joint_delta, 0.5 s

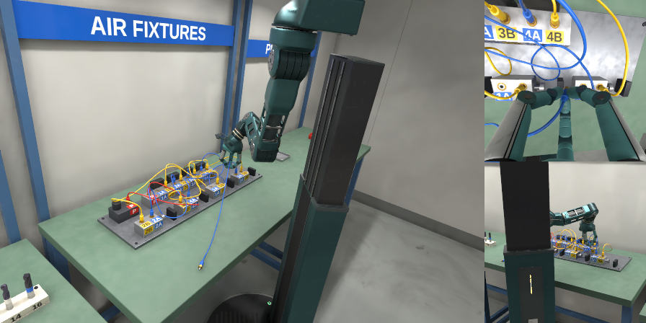R joints 84 13 91 41 -104 79, 194 -380 119, 4 -16 -99, -92 -40 3, 7, tips 0 -12 151, 10 6 151, -9 5 150. Torso joints 832. Base. Camera 277 910 730, -10 -91 -41, -99 5 12

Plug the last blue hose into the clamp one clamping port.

R515409678558541851523t500527482i468481471m531482473 B500500500
